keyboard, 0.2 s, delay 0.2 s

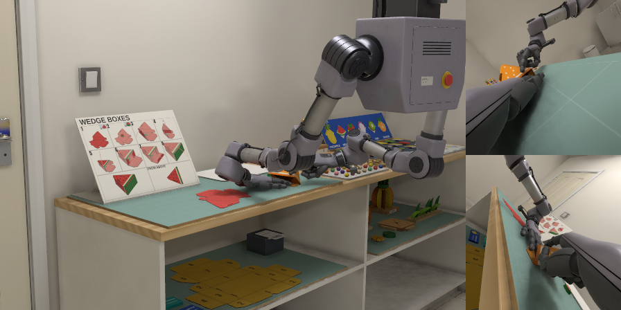R 266 476 2241, -58 81 14, -81 -54 -22, 0, tips 33 78 95, 27 115 119, 5 40 64, -11 37 59, -27 36 54. L 131 539 2161, 31 92 23, -75 39 -53, 32, tips 56 -104 74, 31 -145 94, 5 -155 100, -20 -146 96, -44 -121 86. Base. Camera 1297, 0 17 99, 100 0 0

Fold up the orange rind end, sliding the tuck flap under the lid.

R> a2 f5 s3 i2 e2 j2 L> x4 index 1 0 0 middle 0 1 1 ring 0 1 1 little 0 0 1
